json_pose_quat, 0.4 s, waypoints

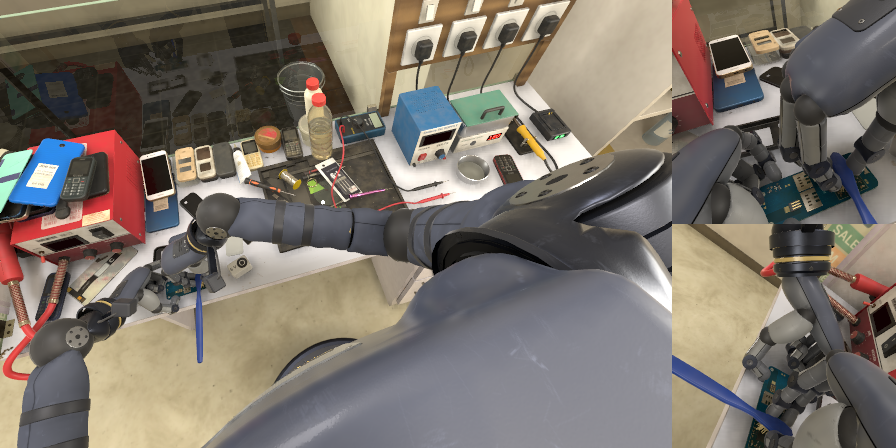R 436 80 29, -1 4 -100, 41 91 3, 8, tips 15 35 124, 24 58 126, 7 58 125, -10 43 56, -22 41 51. L 453 128 -3, -14 -45 -88, -95 31 0, 22, tips 17 -21 107, 17 -71 108, 6 -46 62, -10 -43 56, -22 -42 51. Base. Head -35 62. Camera 102 -37 661, 38 -27 -89, -58 -82 0
{"right": {"position": [0.436, 0.080, 0.029], "rotation": [0.009, -0.211, -0.977, -0.016], "gripper": 0.008, "thumb": [0.015, 0.035, 0.124], "index": [0.024, 0.058, 0.126], "middle": [0.007, 0.058, 0.125], "ring": [-0.010, 0.043, 0.056], "little": [-0.022, 0.041, 0.051]}, "left": {"position": [0.453, 0.128, -0.003], "rotation": [0.195, 0.569, -0.786, 0.143], "gripper": 0.022, "thumb": [0.017, -0.021, 0.107], "index": [0.017, -0.071, 0.108], "middle": [0.006, -0.046, 0.062], "ring": [-0.010, -0.043, 0.056], "little": [-0.022, -0.042, 0.051]}, "base": [0.000, 0.000, 0.000], "head": [-0.616, 1.089]}

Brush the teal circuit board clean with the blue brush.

{"right": {"position": [0.439, 0.080, 0.019], "rotation": [0.019, -0.211, -0.977, -0.008], "gripper": 0.000, "thumb": [0.017, 0.052, 0.118], "index": [0.022, 0.048, 0.122], "middle": [0.006, 0.049, 0.121], "ring": [-0.010, 0.042, 0.056], "little": [-0.021, 0.041, 0.051]}, "left": {"position": [0.454, 0.129, -0.003], "rotation": [0.196, 0.566, -0.788, 0.141], "gripper": 0.007, "thumb": [0.018, -0.031, 0.104], "index": [0.018, -0.061, 0.104], "middle": [0.006, -0.045, 0.063], "ring": [-0.010, -0.043, 0.057]}}
